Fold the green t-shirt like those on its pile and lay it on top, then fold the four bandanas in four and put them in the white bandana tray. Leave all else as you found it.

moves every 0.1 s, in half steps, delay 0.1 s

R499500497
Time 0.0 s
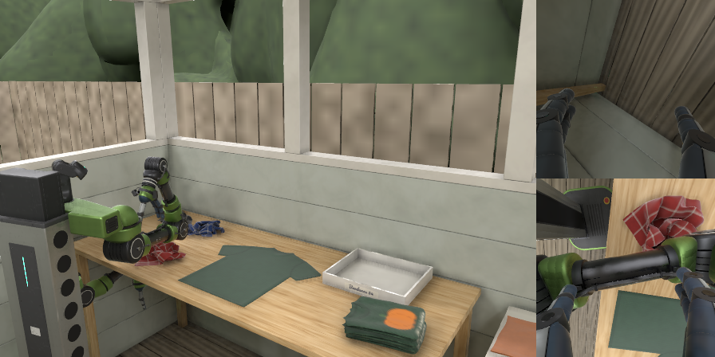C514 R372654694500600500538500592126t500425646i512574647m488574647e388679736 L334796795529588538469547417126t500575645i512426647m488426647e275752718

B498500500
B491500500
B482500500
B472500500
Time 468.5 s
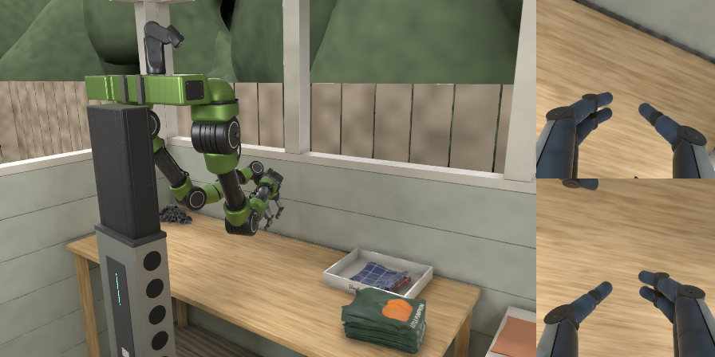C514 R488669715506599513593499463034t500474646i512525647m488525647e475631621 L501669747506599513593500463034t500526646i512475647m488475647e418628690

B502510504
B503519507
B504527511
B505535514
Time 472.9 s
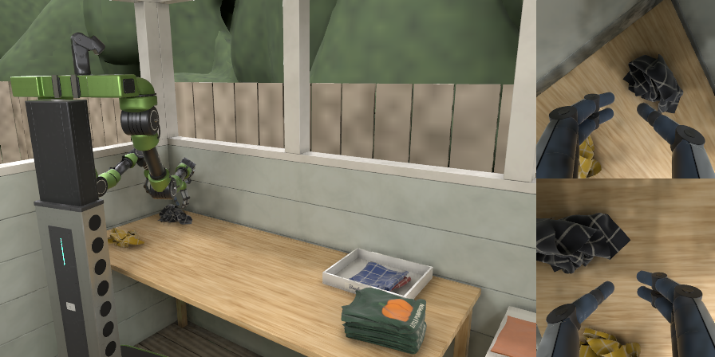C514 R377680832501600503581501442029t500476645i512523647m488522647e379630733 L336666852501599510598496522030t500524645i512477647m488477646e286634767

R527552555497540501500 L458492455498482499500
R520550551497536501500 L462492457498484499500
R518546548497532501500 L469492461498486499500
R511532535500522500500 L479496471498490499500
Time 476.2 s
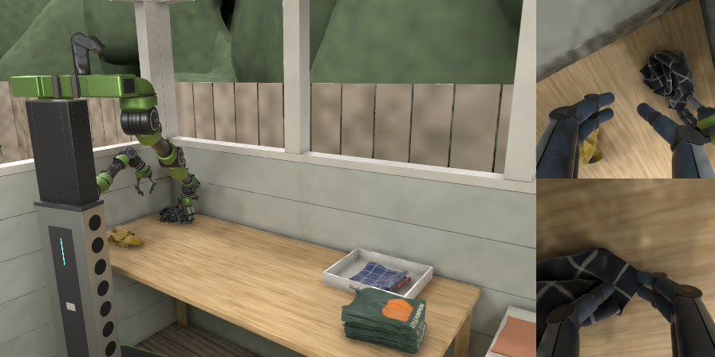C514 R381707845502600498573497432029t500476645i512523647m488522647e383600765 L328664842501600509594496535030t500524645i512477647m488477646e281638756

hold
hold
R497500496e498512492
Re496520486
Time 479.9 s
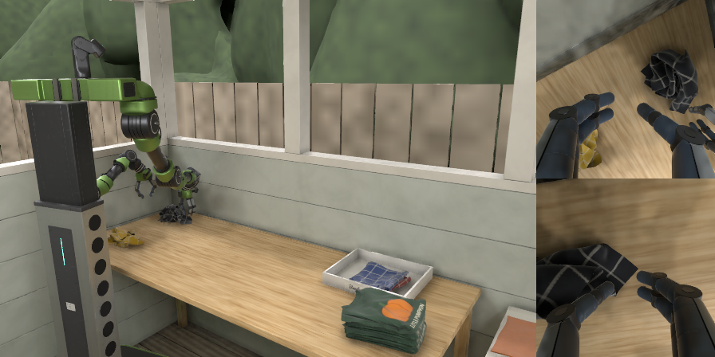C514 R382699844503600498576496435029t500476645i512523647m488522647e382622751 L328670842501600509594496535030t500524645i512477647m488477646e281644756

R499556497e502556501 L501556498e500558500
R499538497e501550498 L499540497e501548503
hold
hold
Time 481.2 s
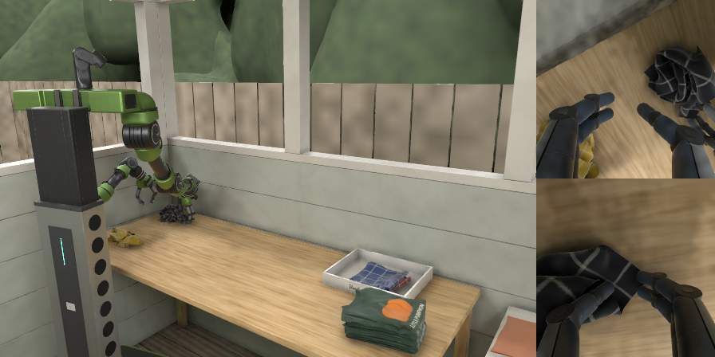C514 R380707846503600498576496435029t500476645i512523647m488522647e381629753 L328678842501600509594496535030t500524645i512477647m488477646e281652756

hold
hold
hold
R501504498
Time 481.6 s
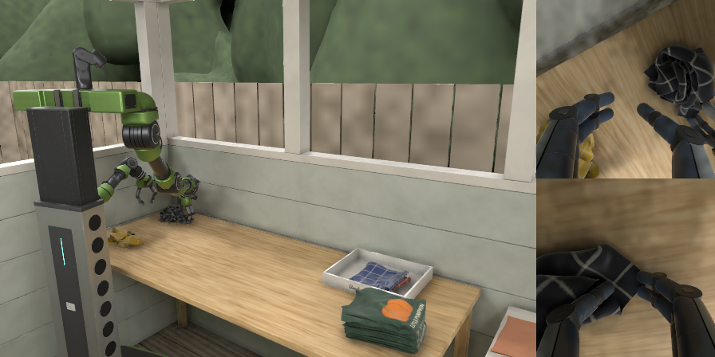C514 R380707846503600498576496435029t500476645i512523647m488522647e381628753 L328678842501600509594496535030t500524645i512477647m488477646e281652756

R501506498
R501510498
R499510497499498502500
R500512496
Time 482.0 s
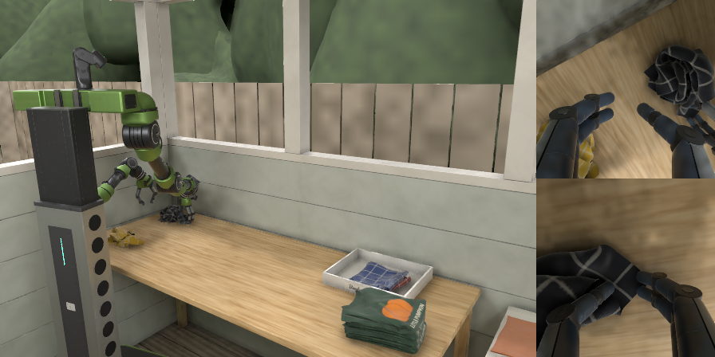C514 R380708846503600498576497435028t500477645i512523647m488522647e381628754 L328678842501600509594496535030t500524645i512477647m488477646e281652756

R500510496
R500510496500500500500
R500508496
Rt500498501m500500499
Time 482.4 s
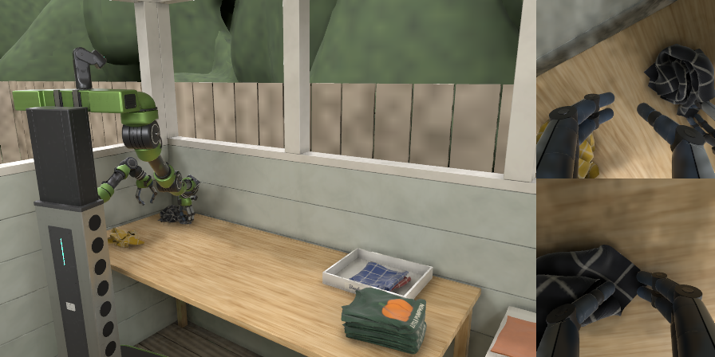C514 R380708846502600498576497435028t500477645i512523647m488522647e382628754 L328678842501600509594496535030t500524645i512477647m488477646e281652756

hold
hold
Rt500503501i500494500m500496500
R503508495
Rt500504501i500494500
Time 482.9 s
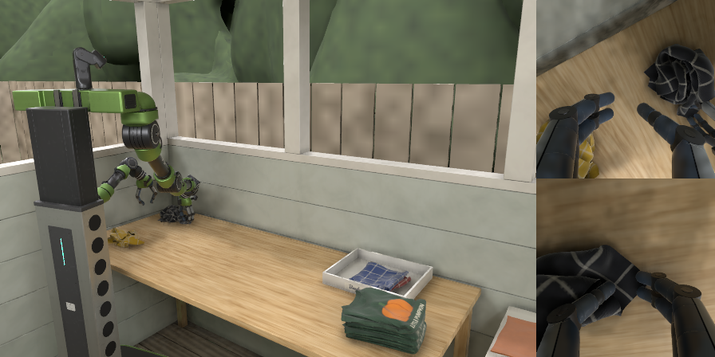C514 R380708847502600499576498435025t500478645i512521647m488521646e382628754 L328678842501600509594496535030t500524645i512477647m488477646e281652756

R505508491t500505500i500494499m500496500
Rt500505500i500494499m500496500
R505508491t500505500i500494500m500496500
R505508491t500504500m500496500
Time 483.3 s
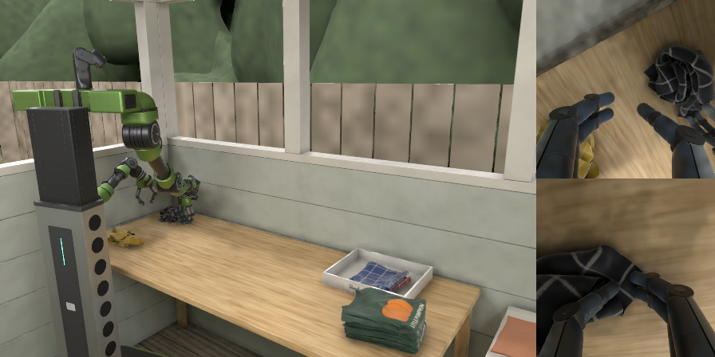C514 R380708846502600499576498435013t500484645i512514646m488516646e382628753 L328678842501600509594496535030t500524645i512477647m488477646e281652756

Rt500504500i500496500m500496500
R502508492t500504501i500495500m500496500
R502508492i500495500m500495500
R502508492t500503501i500495500
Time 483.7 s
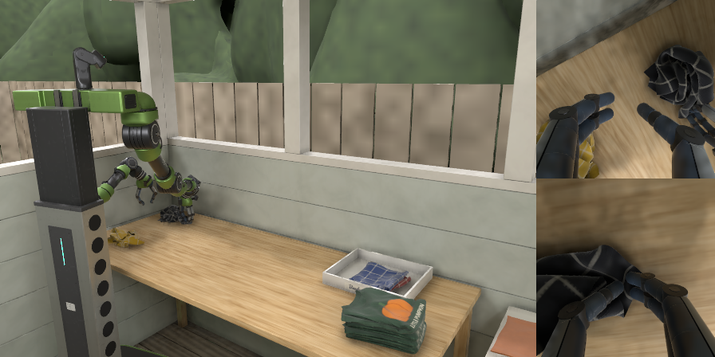C514 R381708846502600499576497435004t500489645i512508647m488512646e382628753 L328678842501600509594496535030t500524645i512477647m488477646e281652756

R505510491t500504500i500495500m500495500
Rt500505500i500495500m500495500
Rt500504500i500495500m500495500
Rt500499500m500495500
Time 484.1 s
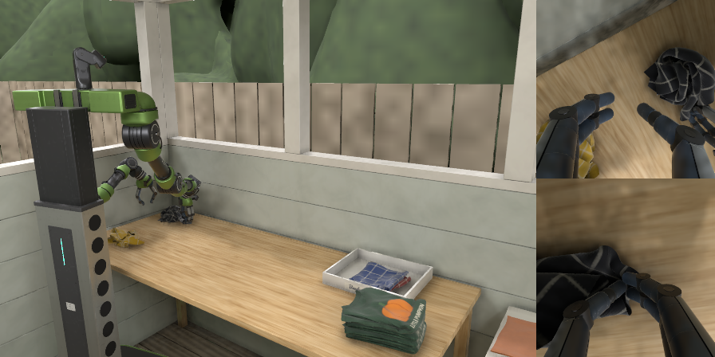C514 R382708846502600499576497435000t500492646i512504647m488507647e382629753 L328678842501600509594496535030t500524645i512477647m488477646e281652756

R501510494m500494499
Rt500503499m500498499
Rt500507498i500495498m500497498
Rt500510496i500493496m500495497
Rt500511496m500493497
hold
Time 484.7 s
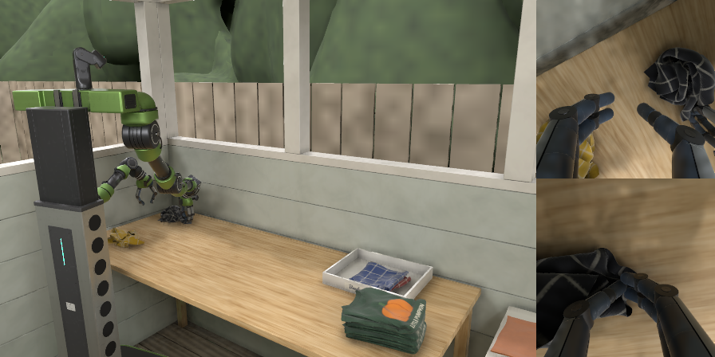C514 R382708845502600498576497435000t500493645i512502647m488505647e382629753 L328678842501600509594496535030t500524645i512477647m488477646e281652756

Rt500509496
hold
R501500498500500500500
R499492497i500493497m500494497
R498480495
R498464492500502500500
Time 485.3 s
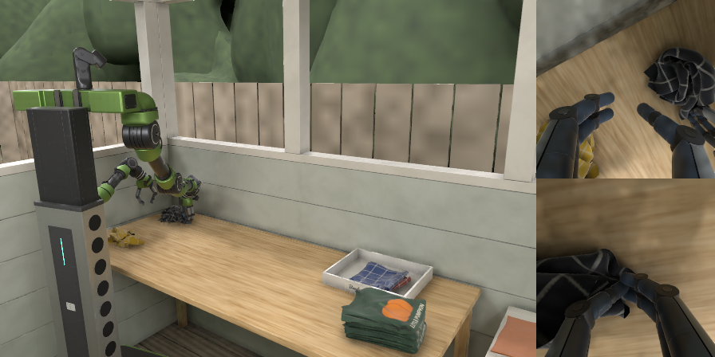C514 R382708845502600498576497435000t500495644i512502646m488503646e382629753 L328678842501600509594496535030t500524645i512477647m488477646e281652756

R498450490499504502500
R499440488
R500434487501506503500
R500434482501506503500
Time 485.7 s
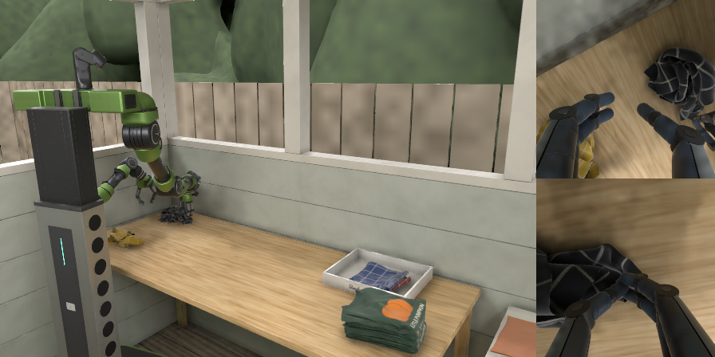C514 R382699844501600498575498434000t500495644i512502646m488503646e382633748 L328678842501600509594496535030t500524645i512477647m488477646e281652756

R500434479502506501500t500506498i500497498m500497499
R499442477502506501500
R501450478
R500466482t500501500i500500499m500500499
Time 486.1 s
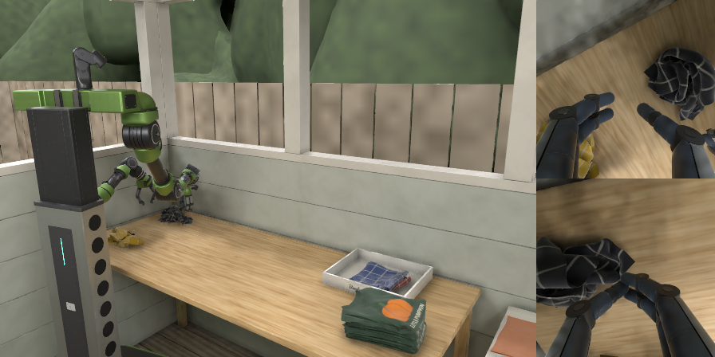C514 R382689841501600499573499431000t500496645i512503646m488503646e381636744 L328678842501600509594496535030t500524645i512477647m488477646e281652756

Rm500500499
Rm500499500
Ri500498499
Rt500502499
Rt500501499
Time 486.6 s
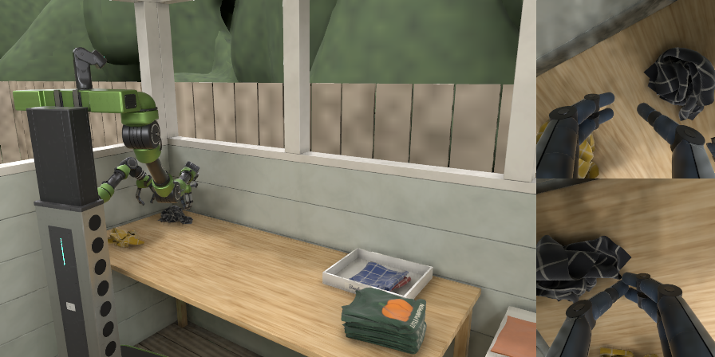C514 R382687840500600499572499431000t500495645i512504646m488504647e381637743 L328678842501600509594496535030t500524645i512477647m488477646e281652756

hold
hold
Rt500502499m500498499
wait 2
R501512503504502505500m500499499
R502526510509504509500t500496500i500504500m500505500
R504540514513506514500t500487501i500513501m500513500
R505546516517506516500t500481501i500516501
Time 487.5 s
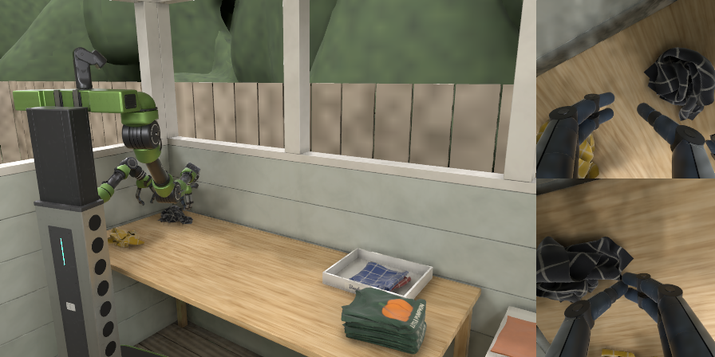C514 R382689841498600502572503430000t500493645i512505646m488506646e382637743 L328678842501600509594496535030t500524645i512477647m488477646e281652756

R502548517518508517500i500516500m500515500
R501550516521508520500i500510500
R499548515523508521500m500507500
R499544511523506521500
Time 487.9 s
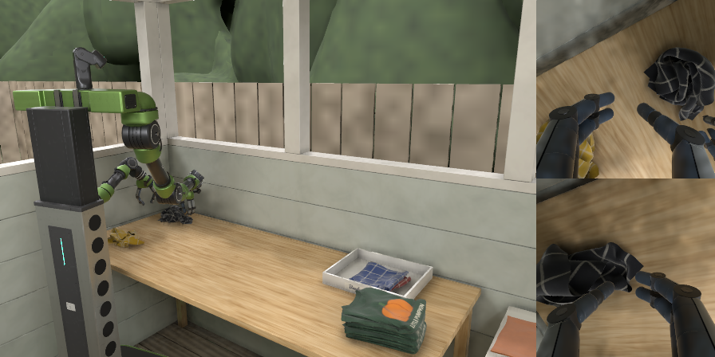C514 R382696844489599511568516429028t500476646i512522647m488521646e383638741 L328678842501600509594496535030t500524645i512477647m488477646e281652756

R496538507523504521500
R495534504522502518500
R494532506517502516500
R493532505512500511500
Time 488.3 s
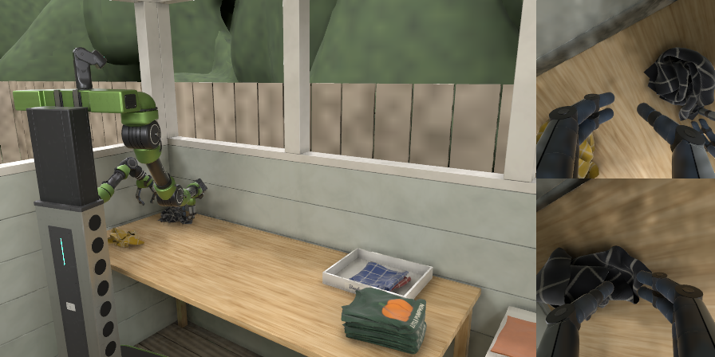C514 R381702846478595523564531430030t500476646i512523647m488523646e385640738 L328678842501600509594496535030t500524645i512477647m488477646e281652756

R495526504508500506500
hold
hold
hold
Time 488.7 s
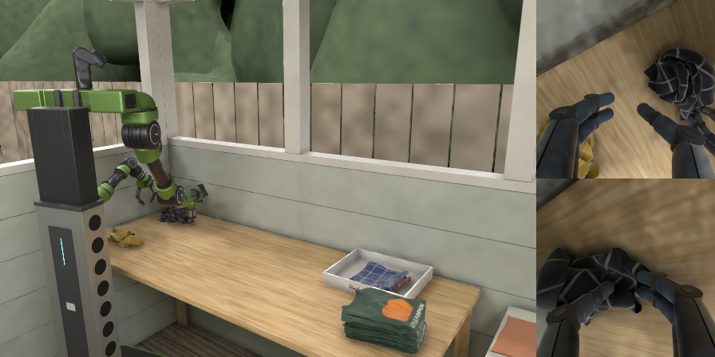C514 R381706847475593527563537431030t500476646i512523647m488523646e385639738 L328678842501600509594496535030t500524645i512477647m488477646e281652756

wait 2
R498502499
R498504499
R497506501
R497506501
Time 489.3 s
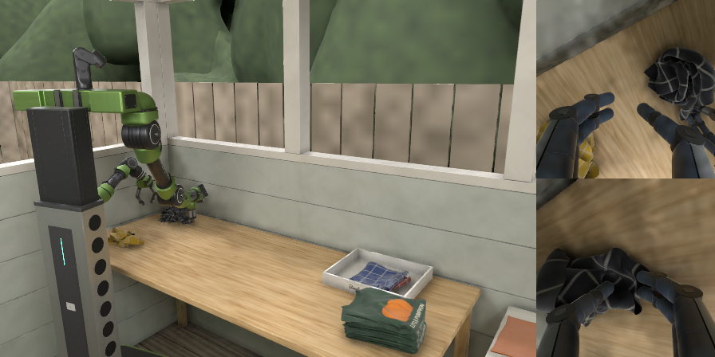C514 R381706847475593527563537431030t500476646i512523647m488523646e385639739 L328678842501600509594496535030t500524645i512477647m488477646e281652756

R496508500i500501500
hold
hold
Ri500502501
Ri500503501m500502501
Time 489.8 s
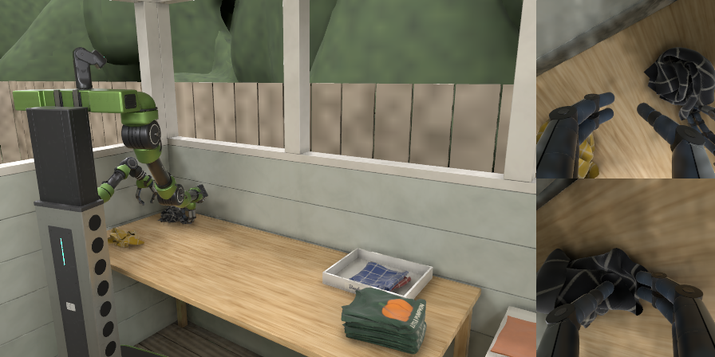C514 R380706847475593527563537431029t500476646i512522646m488522646e385639739 L328678842501600509594496535030t500524645i512477647m488477646e281652756

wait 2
R500508496i500504501m500503502
R506508489502500501500
R510510485500500500500
R515514481497500496500
R516516479490500493500i500505502m500506502
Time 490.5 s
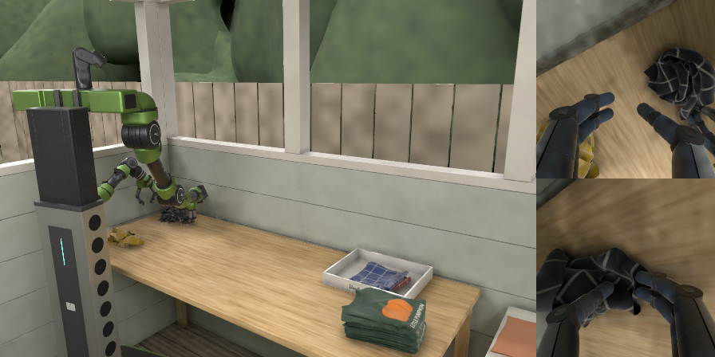C514 R381706846475593527563537431028t500476646i512521646m488520646e386640738 L328678842501600509594496535030t500524645i512477647m488477646e281652756

R516516479483500484500i500506502m500507502
R513518480475500478500m500509502
R511516483469500472500i500509503m500510502
R508516484466500471500m500512503
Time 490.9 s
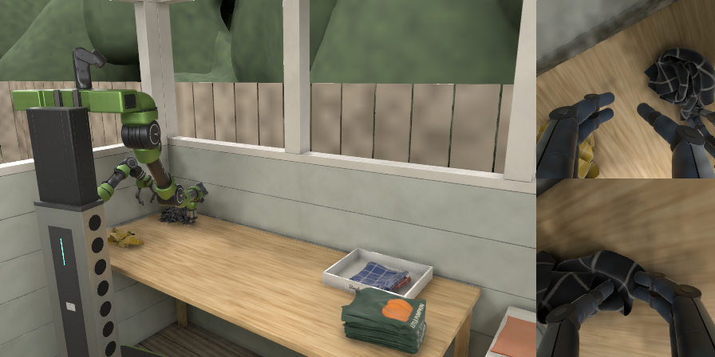C514 R384707844484597518566524428026t500476646i512520645m488518645e385639740 L328678842501600509594496535030t500524645i512477647m488477646e281652756

R507514488466500471500i500511503m500513503
R504514488468502471500i500511503m500512503
R502512492473500474500i500511503m500512503
R501510494479500480500
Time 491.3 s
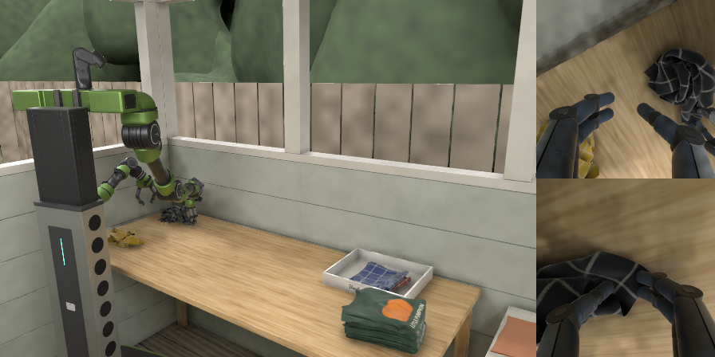C514 R385708843497600503567504426031t500476646i512523647m488524647e383635745 L328678842501600509594496535030t500524645i512477647m488477646e281652756

R499508493486500488500
hold
Ri500497499m500496499
R501510494i500494498m500493498
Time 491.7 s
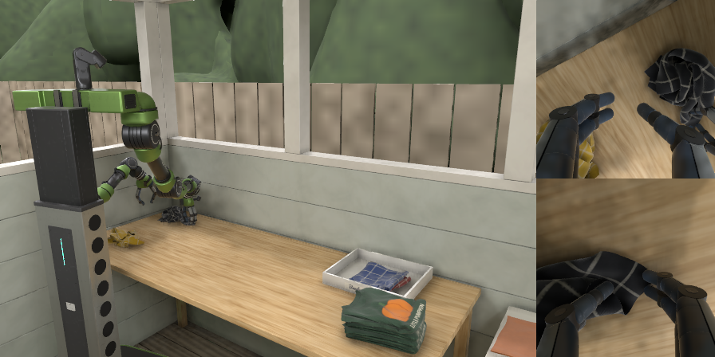C514 R385707843504600496567495426039t500475645i512531649m488532649e382632749 L328678842501600509594496535030t500524645i512477647m488477646e281652756

R501510494i500493498m500492498
hold
hold
hold
hold
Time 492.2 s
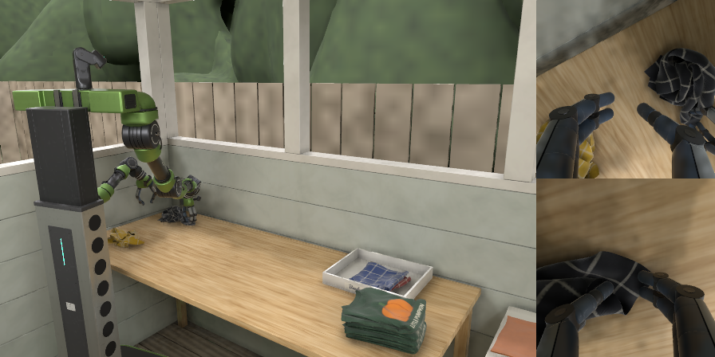C514 R385707843504600496567494426031t500476645i512524647m488524647e382632749 L328678842501600509594496535030t500524645i512477647m488477646e281652756

R501512494500500500500
R501512494502500501500
hold
R501510494t500499501
hold
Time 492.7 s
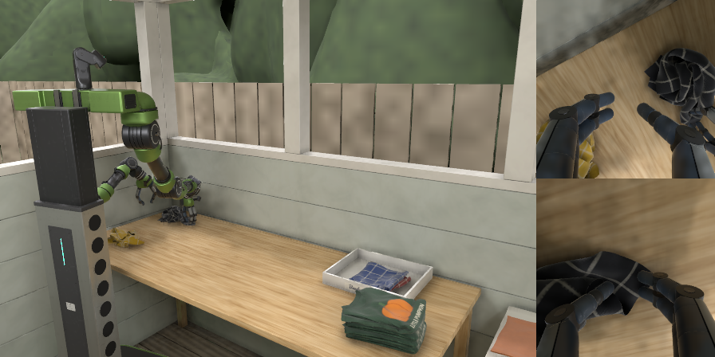C514 R385708843503600497567496426031t500476645i512524647m488524647e382633748 L328678842501600509594496535030t500524645i512477647m488477646e281652756

hold
Rt500503501i500496500m500496500
R502510492t500504500i500495500m500495500
Rt500505500i500495500m500495500
Rt500505500i500495500m500495500
Rt500504500i500495500m500495500
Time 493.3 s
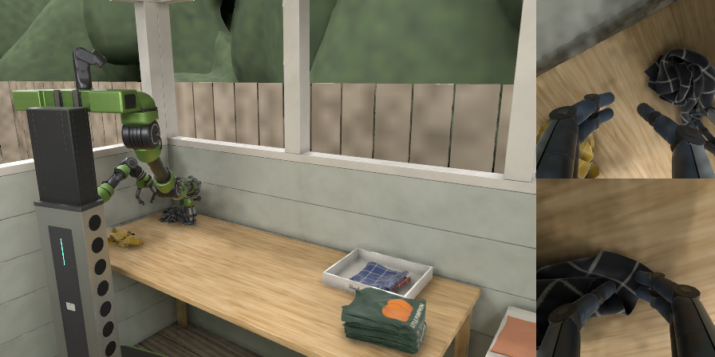C514 R385708843503600497567496426022t500480645i512519647m488519647e382633748 L328678842501600509594496535030t500524645i512477647m488477646e281652756

Rt500504500i500495500m500495500
Rt500504501i500495500m500495500
Ri500495500m500495500
Rt500504501i500495500m500495500
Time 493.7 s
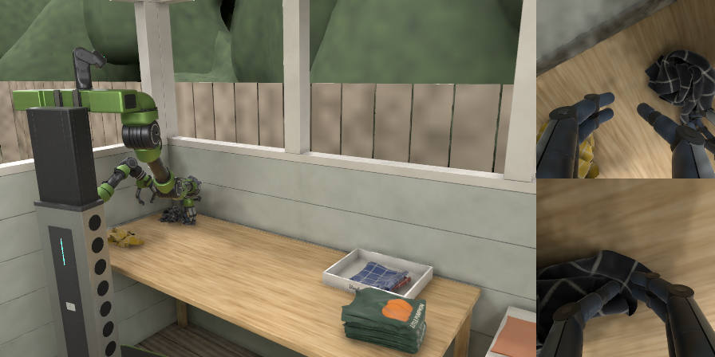C514 R385708843503600497567496426013t500484645i512514647m488514647e382633748 L328678842501600509594496535030t500524645i512477647m488477646e281652756

Rt500504500i500495500m500495500
Rt500505500i500494500m500495500
Rt500504500i500494500m500495500
R501510494t500504501i500494500m500494500
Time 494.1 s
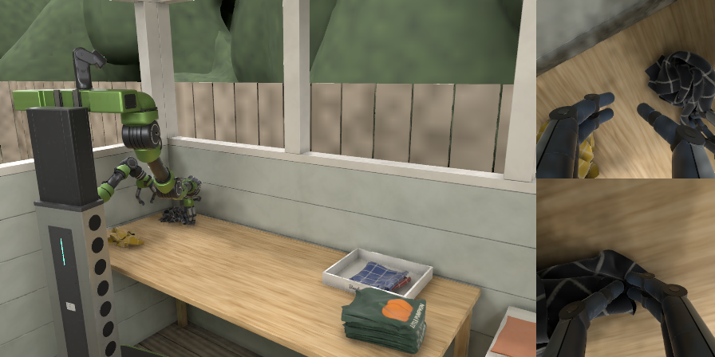C514 R385708843503600497567496426000t500491645i512508647m488508647e382633748 L328678842501600509594496535030t500524645i512477647m488477646e281652756

Rt500504501i500494500m500494500
Rt500504500i500495499m500494499
Rt500501500i500498499m500497499
Rt500504498i500495498m500495498
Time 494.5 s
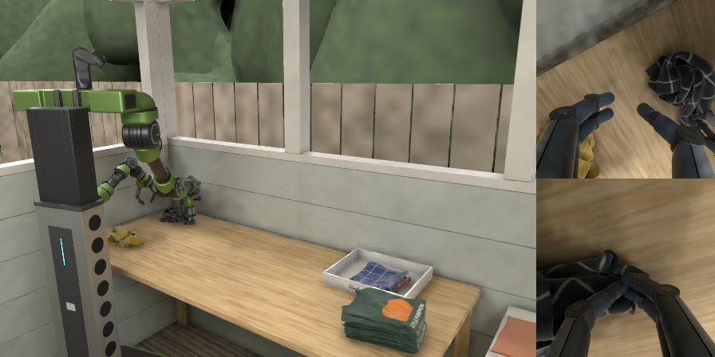C514 R385708843503600497567496426000t500493646i512503647m488504647e382633748 L328678842501600509594496535030t500524645i512477647m488477646e281652756

Rt500508497i500493497m500493497
Rt500510496i500491496m500492496
R502510492t500509496
hold
hold
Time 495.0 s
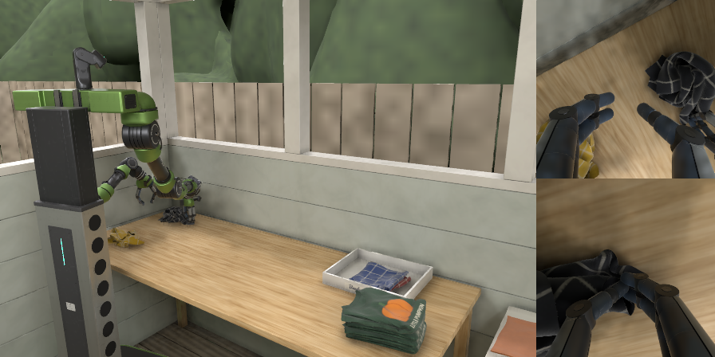C514 R385708842503600497567496426000t500496645i512502647m488503646e382633748 L328678842501600509594496535030t500524645i512477647m488477646e281652756

R502508492
R502508492
R502510492
R502510492
R502510492
R503510490
hold
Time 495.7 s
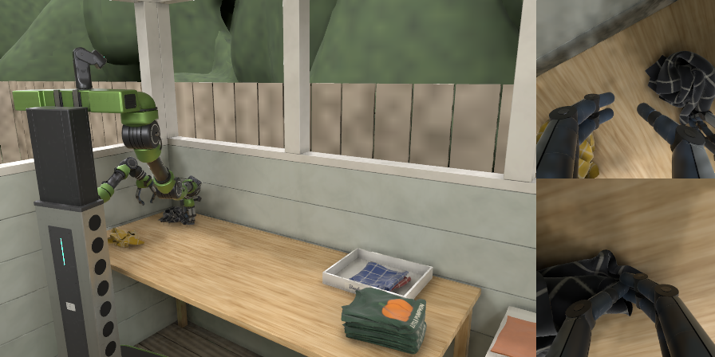C514 R385708842503600497567496426000t500496645i512501646m488502646e382634747 L328678842501600509594496535030t500524645i512477647m488477646e281652756

hold
R502510492
hold
R502510492
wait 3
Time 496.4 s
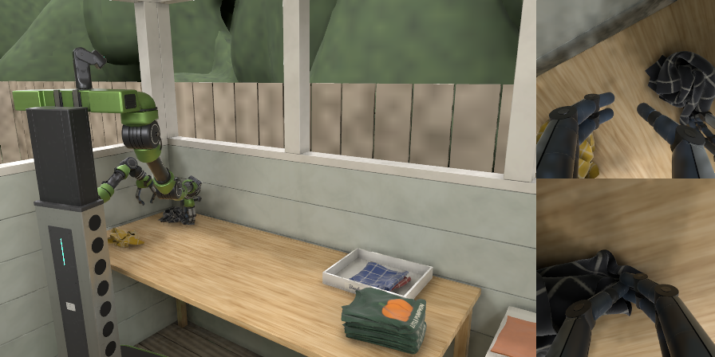C514 R386708841503600497567496426000t500495645i512501646m488502646e382634747 L328678842501600509594496535030t500524645i512477647m488477646e281652756

R502498496
R501494494
R501484494
R501474494502500501500
R500466496
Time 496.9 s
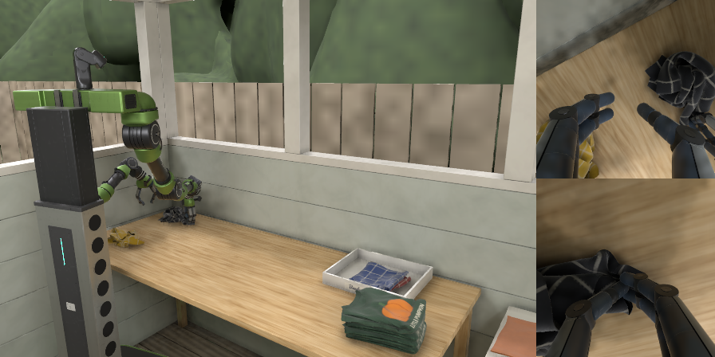C514 R386706841503600497567495426000t500496645i512502647m488502646e382635746 L328678842501600509594496535030t500524645i512477647m488477646e281652756

R498462495503500504500
R498462495503500504500
R498464492503500504500
R498466492503500504500t500502499i500500499m500499499
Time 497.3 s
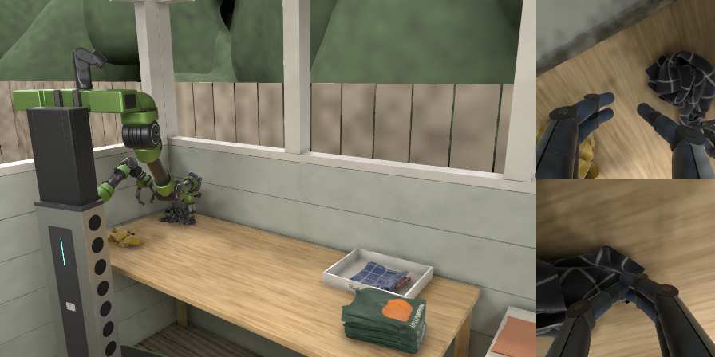C514 R386701840502600498567497426000t500496645i512502647m488502646e382636744 L328678842501600509594496535030t500524645i512477647m488477646e281652756

R498472492
R498480495t500503499i500499499
R497490496502500501500
Rt500502499i500499499m500499499
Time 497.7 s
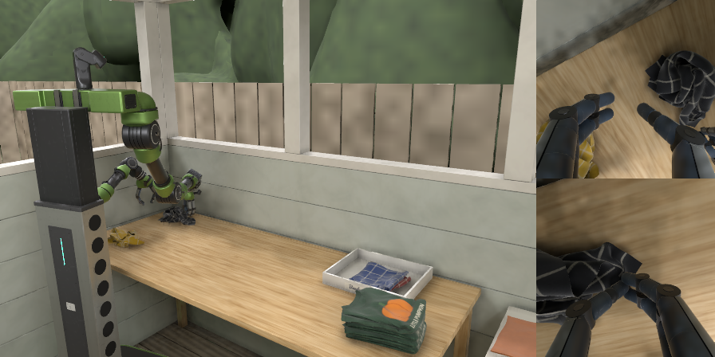C514 R385697840500600499567499426000t500495645i512503647m488503646e382637742 L328678842501600509594496535030t500524645i512477647m488477646e281652756

Rt500501500m500499500
hold
Rt500502499i500498499m500498499
Rt500501499m500498499
hold
Rt500502499
Rm500498499
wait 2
R504502502504502505500
R507504504510502507500t500496500i500504500m500504500
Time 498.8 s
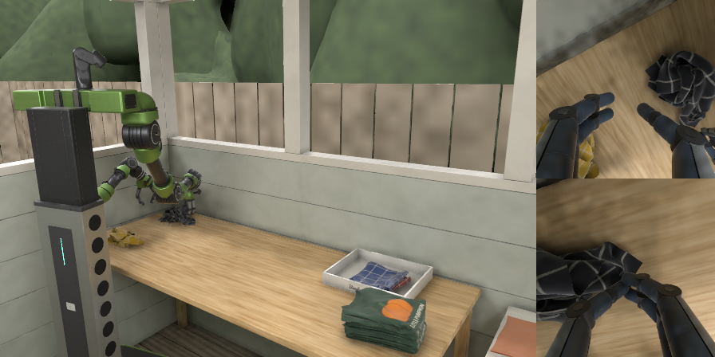C514 R385696840500600500567500426000t500495645i512504646m488504646e382638742 L328678842501600509594496535030t500524645i512477647m488477646e281652756

R508506506514502512500t500486501i500513500m500513500
R510510507516502513500t500481501i500515500m500514500
R510512507518504517500t500483501i500517501m500517501
R509516505522504518500
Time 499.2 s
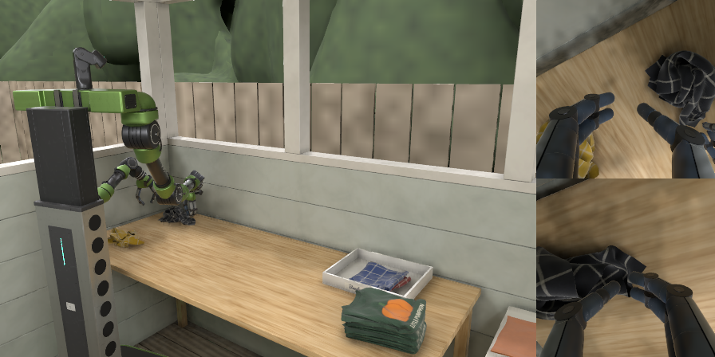C514 R386697841494600506566509426017t500481646i512515646m488515646e383639740 L328678842501600509594496535030t500524645i512477647m488477646e281652756

R507520504524504519500i500507500
R504520502524504519500m500503500
R501524503524502519500
R499526502520500517500
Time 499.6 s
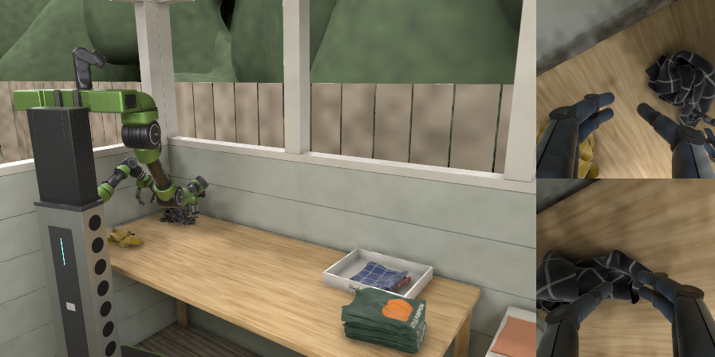C514 R387700842483597520563526426033t500474646i512524646m488524647e385641736 L328678842501600509594496535030t500524645i512477647m488477646e281652756

R496528503517500516500
R494530503514500512500
R495524502
hold
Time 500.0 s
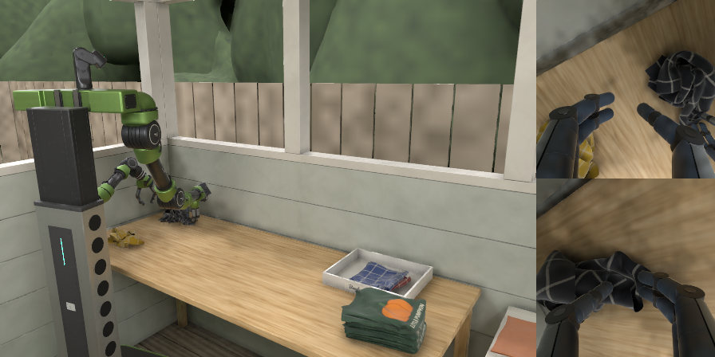C514 R386704843477593527561536429033t500474646i512524646m488524647e386642735 L328678842501600509594496535030t500524645i512477647m488477646e281652756

hold
hold
R501502498
hold
hold
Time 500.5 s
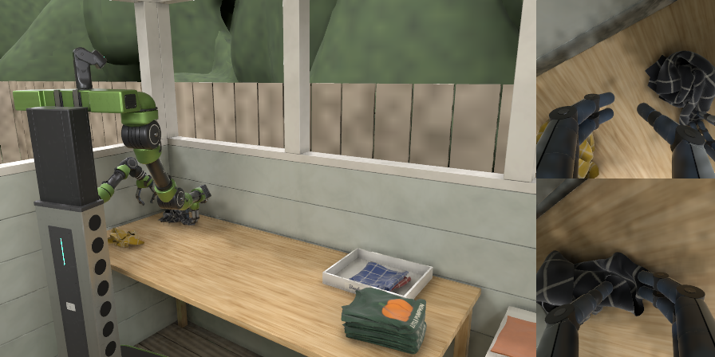C514 R386705843476593528560537429033t500474646i512524646m488524647e386642734 L328678842501600509594496535030t500524645i512477647m488477646e281652756

R498502499
R498506499
R497508501
R497508501
R497508501m500501500
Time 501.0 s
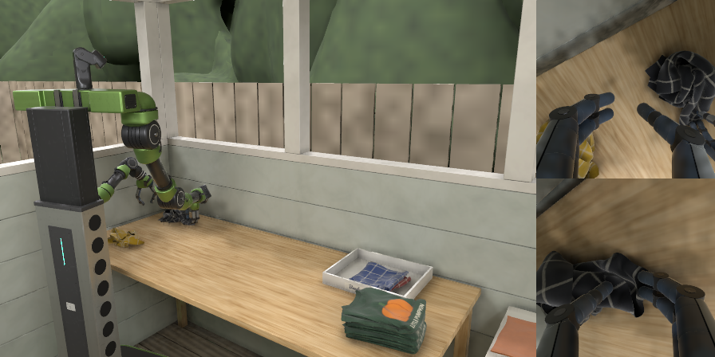C514 R386706844476593528560537429032t500474646i512524646m488524647e387641735 L328678842501600509594496535030t500524645i512477647m488477646e281652756

R497510501
Ri500501501
Rm500503501
hold
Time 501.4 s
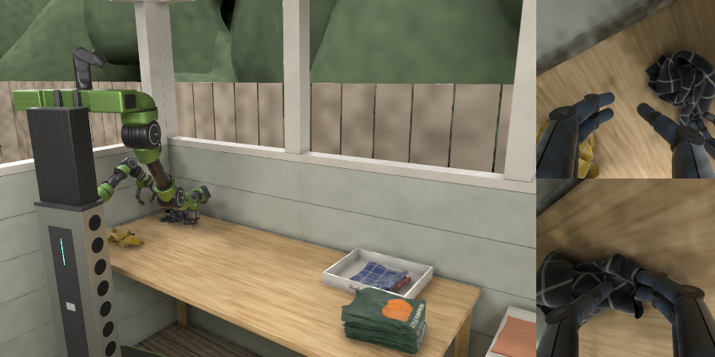C514 R386706844476593528560537429031t500474646i512522646m488522646e387641735 L328678842501600509594496535030t500524645i512477647m488477646e281652756

Ri500503502m500504502
Ri500504502m500505502
hold
Ri500505501m500506501
R502508492
R507510486i500506502m500506502
R512512481498500499500i500506502m500506502
R514514478493500496500m500507502
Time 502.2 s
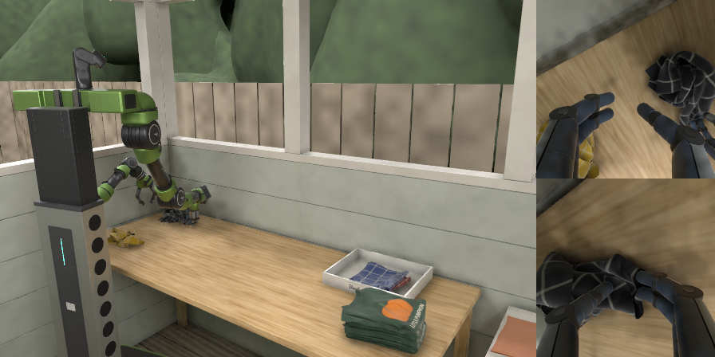C514 R386706844476593528560537429031t500474646i512522646m488523646e387641735 L328678842501600509594496535030t500524645i512477647m488477646e281652756

R514518478486500488500i500508502m500508502
R511520479478500482500
R510520481472500476500i500509502m500510503
R509518482468500474500i500511502
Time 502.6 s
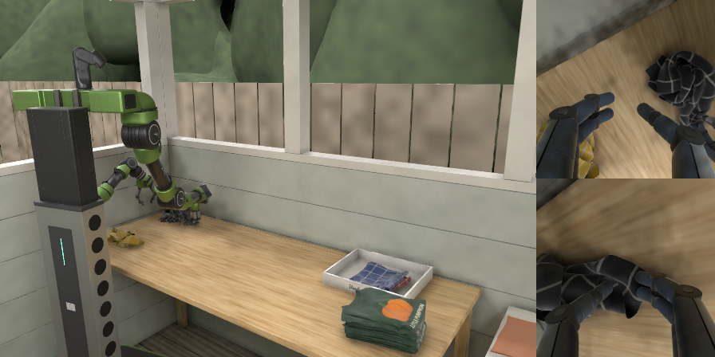C514 R388707841480595523562531428029t500474646i512521646m488521645e387641735 L328678842501600509594496535030t500524645i512477647m488477646e281652756

R508516484468502474500m500512504
R505516487471500478500i500512503m500513504
R503514490476502481500i500511503m500513503
R502512492481500485500m500513503
